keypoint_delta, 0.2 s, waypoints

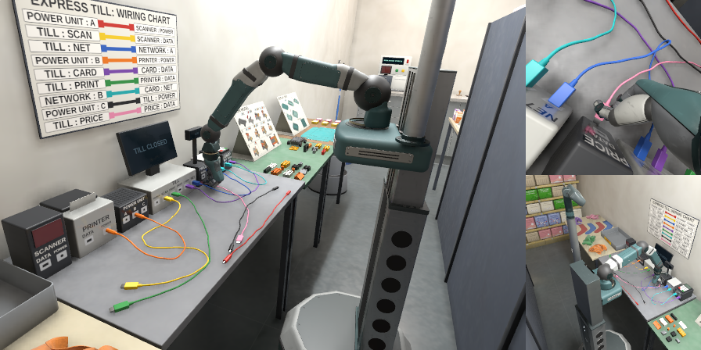R -208 537 1243, -53 80 28, 71 60 -38, 0, tips 50 49 114, 20 44 119, 5 37 70. Base. Camera 1343, 2 36 93, 100 -5 0

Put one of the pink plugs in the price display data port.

R502497499t497500501i500500500m500500500 B500500500
